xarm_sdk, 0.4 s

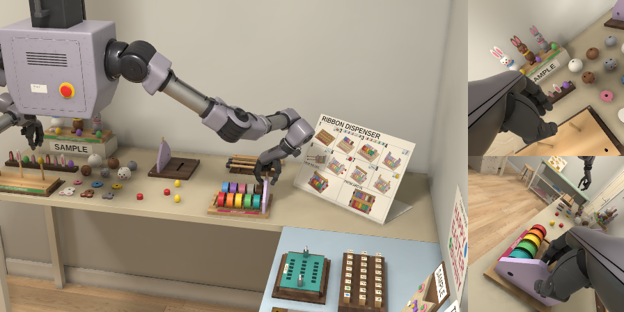R 325 -572 908, -2 6 -100, -8 99 6, 25, tips 15 27 124, 22 67 126, 5 67 125, -11 40 65, -27 38 59. L 313 323 975, 0 0 -100, -100 0 0, 20, tips 15 -30 125, 22 -65 126, 5 -64 125, -11 -40 67, -27 -37 59. Base. Camera -1583 -865 1849, 90 19 -40, 21 -98 0
right.set_servo_cartesian([324.7, -571.7, 907.7, 176.5, -0.7, -175.1])
right.set_gripper_position(218)
right.move_thumb(14.8, 27.1, 124.5)
right.move_index(22.2, 67.0, 125.6)
right.move_middle(5.0, 66.5, 125.1)
right.move_ring(-11.3, 40.1, 64.7)
right.move_little(-27.1, 37.9, 58.7)
left.set_servo_cartesian([312.5, 323.4, 974.8, -180.0, 0.0, -90.0])
left.set_gripper_position(177)
left.move_thumb(15.2, -29.5, 124.6)
left.move_index(22.0, -64.6, 125.6)
left.move_middle(5.0, -64.4, 125.2)
left.move_ring(-11.3, -39.9, 66.5)
left.move_little(-27.0, -37.4, 59.4)
base.move(0.0, 0.0, 0.0)

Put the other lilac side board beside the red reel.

right.set_servo_cartesian([324.8, -571.5, 934.6, 176.5, -0.7, -175.1])
right.set_gripper_position(217)
right.move_thumb(14.9, 27.3, 124.5)
right.move_index(21.8, 67.2, 125.8)
right.move_middle(5.0, 66.2, 125.1)
right.move_ring(-11.5, 40.5, 64.9)
right.move_little(-27.2, 37.9, 59.2)
left.set_gripper_position(179)
left.move_thumb(15.3, -29.4, 124.6)
left.move_index(22.1, -64.0, 125.8)
left.move_middle(5.0, -64.0, 125.4)
left.move_ring(-11.3, -40.7, 66.1)
left.move_little(-26.7, -37.5, 59.3)
base.move(-0.1, -0.1, 0.0)
